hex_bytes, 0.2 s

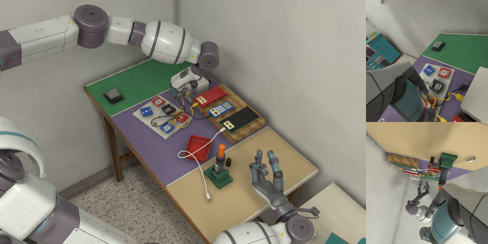R 274 981 756, -11 -69 71, -58 63 52, 12, tips 21 35 153, 23 81 155, 9 55 93. L 16 1118 1179, 13 99 8, 98 -14 13, 22, tips 21 -28 153, 23 -86 155, 9 -55 93. Base. Camera 1234, 1 74 68, 100 -1 0

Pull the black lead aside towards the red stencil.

800800800800800800E518008008008008008008008008008817DE86D838835689ED87FF7AD80180A84D801800800800800800800
